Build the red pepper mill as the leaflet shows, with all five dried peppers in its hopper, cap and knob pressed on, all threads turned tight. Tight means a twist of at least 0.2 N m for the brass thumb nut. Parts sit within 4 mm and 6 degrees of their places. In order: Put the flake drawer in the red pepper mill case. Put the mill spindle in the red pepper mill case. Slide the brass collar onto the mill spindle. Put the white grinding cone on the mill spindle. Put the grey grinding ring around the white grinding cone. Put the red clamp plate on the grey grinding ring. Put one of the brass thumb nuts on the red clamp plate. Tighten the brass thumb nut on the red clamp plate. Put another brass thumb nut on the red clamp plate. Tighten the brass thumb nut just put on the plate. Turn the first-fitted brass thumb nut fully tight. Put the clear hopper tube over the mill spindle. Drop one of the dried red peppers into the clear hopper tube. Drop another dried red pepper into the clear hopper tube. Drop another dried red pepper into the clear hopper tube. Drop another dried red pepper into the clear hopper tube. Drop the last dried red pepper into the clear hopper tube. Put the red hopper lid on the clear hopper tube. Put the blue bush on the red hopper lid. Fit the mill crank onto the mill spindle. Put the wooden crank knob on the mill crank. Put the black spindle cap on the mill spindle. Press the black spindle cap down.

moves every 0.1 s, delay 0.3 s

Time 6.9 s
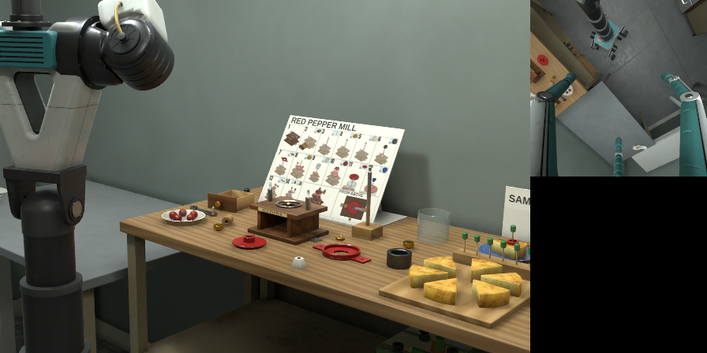C513 R333494681501600504406499533175t500404700i583548700m417548700e414444636

hold
hold
hold
hold
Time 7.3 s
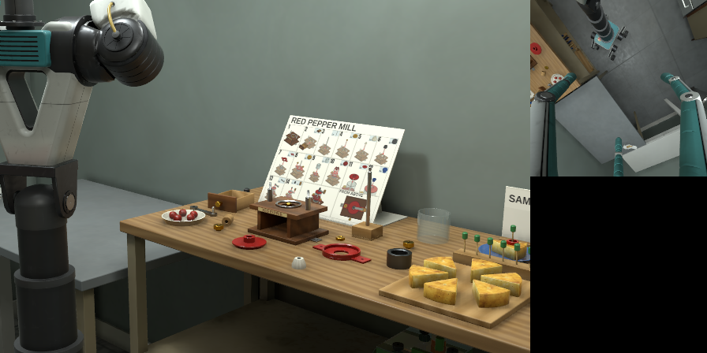C513 R322494685501600504404500526175t500404700i583548700m417548700e407444648

hold
hold
hold
hold
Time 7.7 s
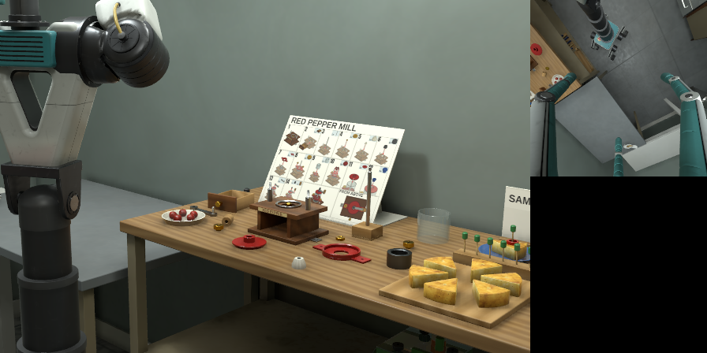C513 R325493684500600504404499527175t500404700i583548700m417548700e408444648

hold
hold
R510506502500503500500
R520515507500507500500
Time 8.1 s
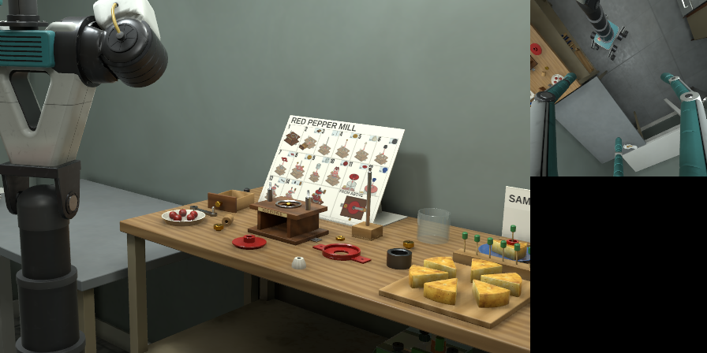C513 R324494684500600504404499527175t500404700i583548700m417548700e406444648

R534525513500512500500
R544531517500516500500
R550536519500518500500e552501519
R552538519500519500500e553504519
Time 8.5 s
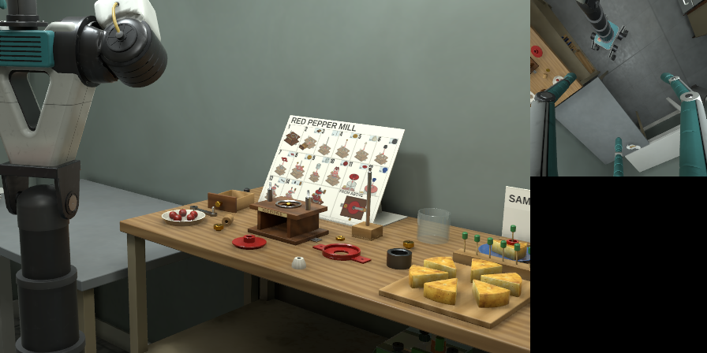C513 R327496686501600504405499531175t500404700i583548700m417548700e409444649

R552539519500519500500e551504516
R551539519500519500500e547503510
R550538519500519500500e544503506
R550538519500518500500e541504504
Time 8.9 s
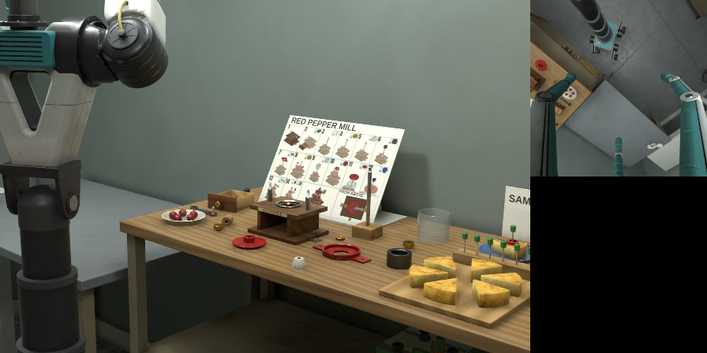C513 R344509693501600504413499550175t500404700i583548700m417548700e425444655

R550538520500519500500e540505503
R550539521500519500500e538506503
R550539521500519500500e536506502
R550539520500519500500e534507502
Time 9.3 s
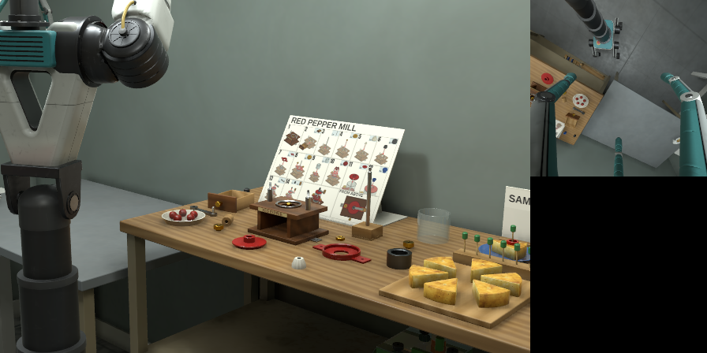C513 R361522699502600503426499567175t500404700i583548700m417548700e440445658

R550539520500519501500e533508501
R550539520500518501500e531510502
R549539520499518501500e529511502
R549538520500518500500
